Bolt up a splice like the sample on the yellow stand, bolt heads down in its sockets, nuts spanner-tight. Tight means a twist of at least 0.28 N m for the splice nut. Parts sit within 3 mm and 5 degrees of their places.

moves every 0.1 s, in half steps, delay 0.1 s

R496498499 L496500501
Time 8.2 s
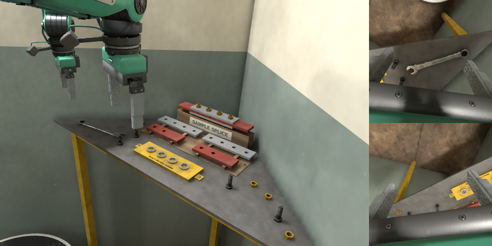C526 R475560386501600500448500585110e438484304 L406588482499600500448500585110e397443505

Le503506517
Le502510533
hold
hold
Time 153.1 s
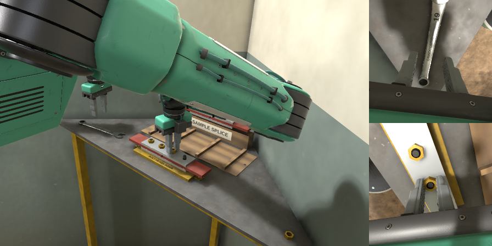C526 R499622451500600500584500554018e548549373 L425617504500600500454500411041e339525496

R500498496498618499500
R500498496498618499500
R500498496500618500500e479542485
R500498496500618500500
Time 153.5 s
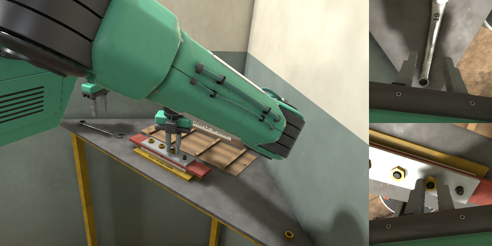C526 R499622451500600500595500470018e545557370 L425617504500600500454500411041e339525496

R500498496498616499500
R500498496498618499500
R500498496498618499500
R500498496500618500500
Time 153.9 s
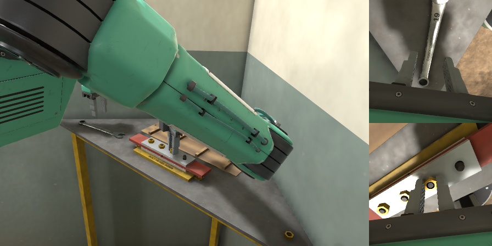C526 R499622451500600500538500407018e540566367 L425617504500600500454500411041e339525496

R500498496500618500500
R500496496498618499500
R499496497498618499500
R499496497500616500500
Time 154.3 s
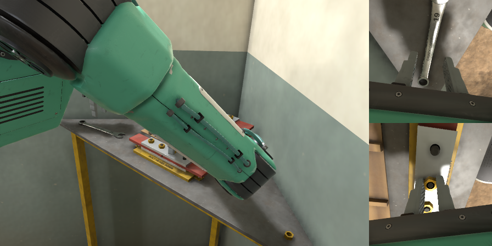C526 R499622451500600500453500412018e533574364 L425617504500600500454500411041e339525496

R499498497500592500500
R502496497500546500500
hold
hold
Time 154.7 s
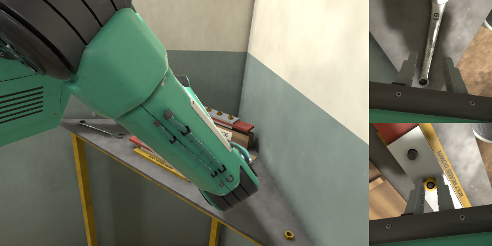C526 R499622451500600500415500448018e526580362 L425617504500600500454500411041e339525496

hold
R501496498500500500511
hold
hold
hold
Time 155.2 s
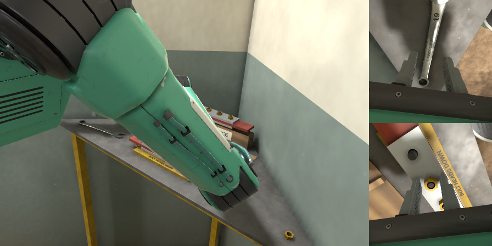C526 R499622451500600500414500449029e526580362 L425617504500600500454500411041e340525496

R499500497501472498500
R499500497500426500500
R499498497500394500500
R501498498500384500500
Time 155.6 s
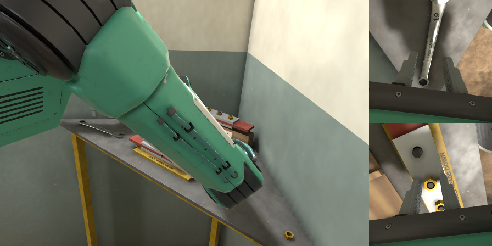C526 R499622451500600500423500436029e529578363 L425617504500600500454500411041e340525496

R500498496502384501500
R500496496501382503500
R499496497500382500500
R501498498500382500500
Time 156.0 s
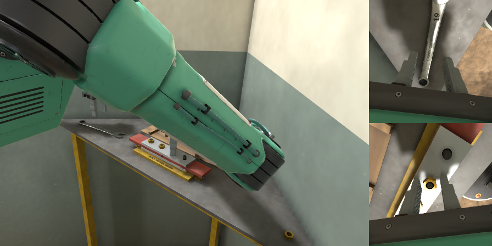C526 R499622450500600500509500400029e538569366 L425617504500600500454500411041e339525496

R501498498500384500500
R501498498501384503500
R499498497501382503500
R500498496500382500500
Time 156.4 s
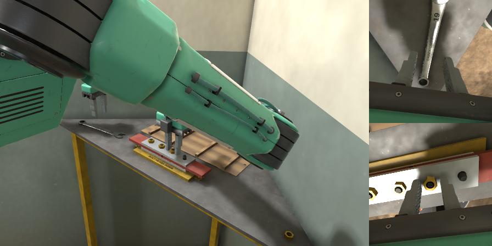C526 R499622451501600500576499435029e543560369 L425617504500600500454500411041e339525496

R499498497500382500500
R499498497499384502500
R499498497501384503500
R499496497502382501500
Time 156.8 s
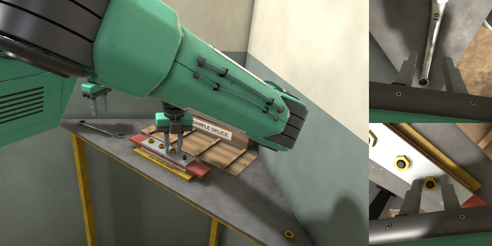C526 R499622451500600499596500527029e547552372 L425617504500600500454500411041e339525496

R501496498502382501500
R499498497500384500500
R501498498500384500500
R499498497499382502500
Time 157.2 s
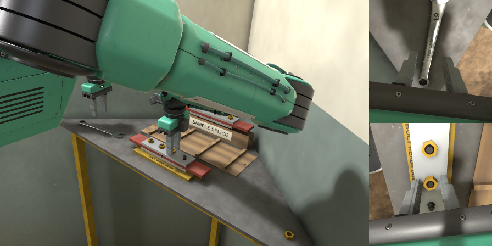C526 R499622451501600500541500591029e549545375 L425617504500600500454500411041e339525496

R501498498499382502500
R499498497499382502500
R499498497500382500500
R499498497502382501500
